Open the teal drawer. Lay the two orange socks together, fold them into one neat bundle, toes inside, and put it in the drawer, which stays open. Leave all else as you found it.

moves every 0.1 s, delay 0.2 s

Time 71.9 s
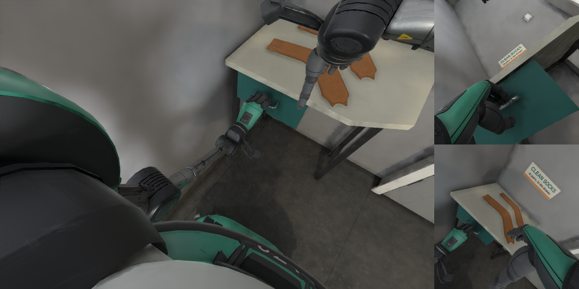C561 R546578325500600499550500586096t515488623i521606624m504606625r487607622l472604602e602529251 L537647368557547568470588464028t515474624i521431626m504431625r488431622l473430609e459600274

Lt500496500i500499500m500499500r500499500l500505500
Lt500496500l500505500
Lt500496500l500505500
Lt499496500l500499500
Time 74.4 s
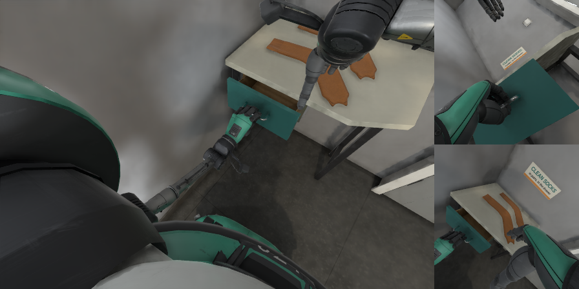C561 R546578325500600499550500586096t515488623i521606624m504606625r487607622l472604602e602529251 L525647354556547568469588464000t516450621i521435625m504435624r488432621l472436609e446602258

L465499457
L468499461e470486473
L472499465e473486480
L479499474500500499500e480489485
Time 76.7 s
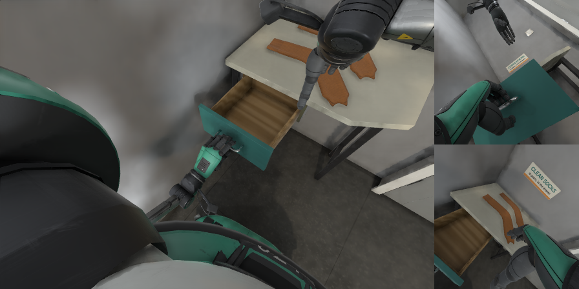C561 R546578325500600499550500586096t515488623i521606624m504606625r487607622l472604602e602529251 L501647325557547568470588464036t515476624i521424625m504425625r488425621l472426609e424594235

L489462488494500504500i500502500m500501500
L497448496491500507500
L501443503490500508500
L506448514489500509500t500501500r500499500l500499500
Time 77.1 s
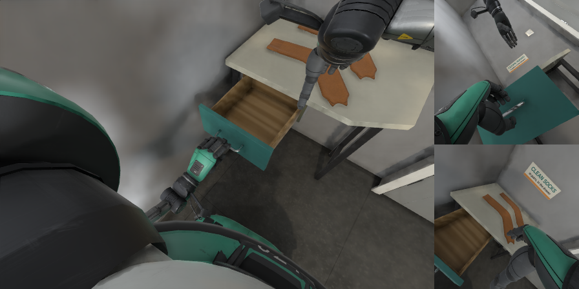C561 R546578325500600499550500586096t515488623i521606624m504606625r487607622l472604602e602529251 L497640320555551566467586461035t515478624i521428625m504428625r488429621l472427609e418587228

L511457528488499509500
L516469540488499510500i500499500m500499500
L518480548488499510500
L520487552488499510500t500501500r500499500l500499500
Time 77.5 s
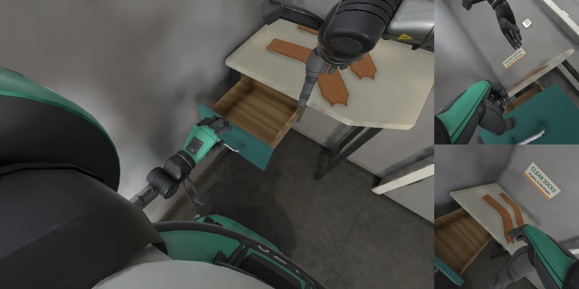C561 R546578325500600499550500586096t515488623i521606624m504606625r487607622l472604602e602529251 L498620325547567557457574448035t515478624i521428626m504428625r488428621l472426609e412582224

L520490553488498509500
L521490553488498509500i500499500m500499500
L521491553488498510500
L521490554488499510500t500501500r500499500l501499500
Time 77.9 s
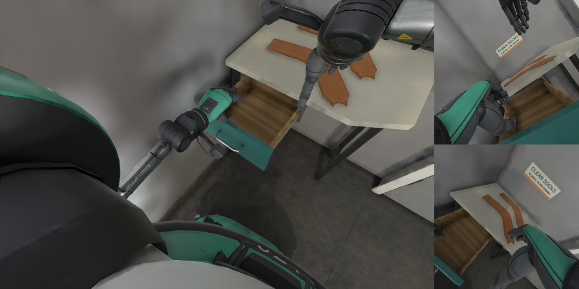C561 R546578325501600499550500586096t515488623i521606624m504606625r487607622l472604602e602529251 L505614344536582545450558435037t515479624i521428626m504427625r488427621l472425609e421594243

L521490555489498510500
L520490555489498510500t500501500i500499500m500499500l500499500
L520491554488498509500
L519491549489499508500t500501500r500499500l500499500
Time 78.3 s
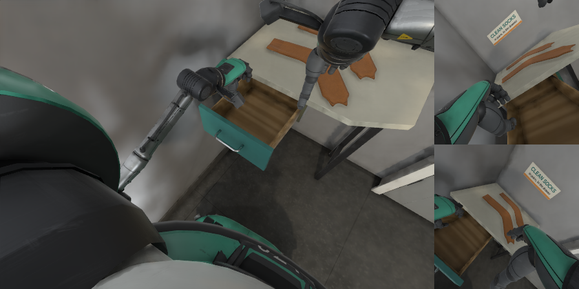C561 R546578325501600499550500586096t515488623i521606624m504606625r487607622l472604602e602529251 L512611363526591532445541427038t515479624i521427626m504427625r488426621l473424609e434599272

L516492541491499507500
L511494529495499505500
hold
L501500503500500501500
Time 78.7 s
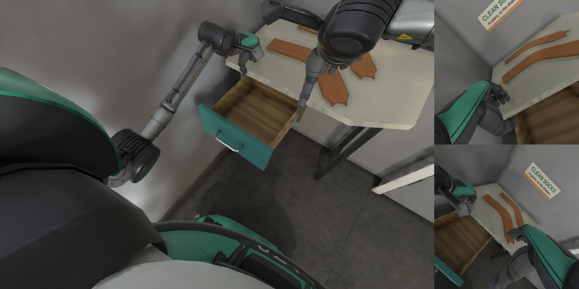C561 R546578325501600499550500586096t515488623i521606624m504606625r487607622l472604602e602529251 L520607384512598516443520420040t515480624i521426626m504426625r488425621l473423609e449591295

hold
hold
hold
B502498501
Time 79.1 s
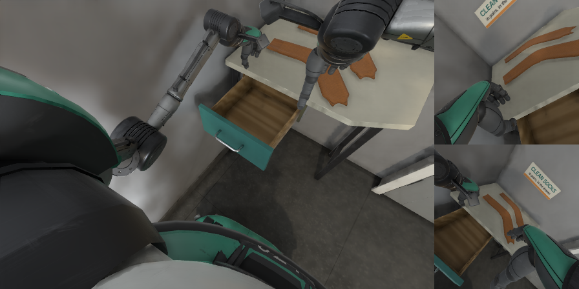C561 R546578325500600499550500586096t515488623i521606624m504606625r487607622l472604602e602529251 L521607388510599514443517420040t515481624i521426626m504426625r488425621l473423609e452589299

B506495501
B512491502
B517487503
B522484504
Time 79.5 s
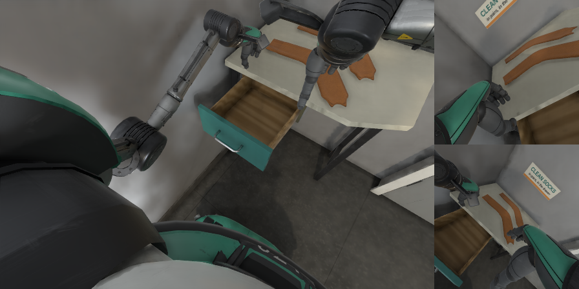C561 R547578325501600499550500586096t515488623i521606624m504606625r487607622l472604602e602529251 L521606388510598514443517420040t515481624i521426626m504426625r488425621l473423609e452589299

B526481505
B530478506
B533475507
B537473507
